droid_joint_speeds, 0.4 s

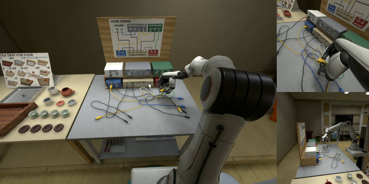R joints 22 17 97 25 72 -85, 620 -45 118, -16 27 -95, 87 48 -1, 2, tips 25 50 154, 26 82 157, 9 64 89, -14 61 79, -31 59 72. Torso joints 378. Base. Head -2 42. Camera 25 153 651, 74 -3 -67, -3 -100 0

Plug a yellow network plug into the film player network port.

[-0.11, -0.15, 0.17, 0.18, -0.68, 0.84, 1.00, 0.000, 0.000, 0.000, 0.000, 0.000, 0.000, 0.000, 0.000, 0.000, 0.000, 0.000, 0.000, 0.000, 0.000, 0.000, 0.000, 0.000, 0.000, 0.000, 0.00, 0.00]
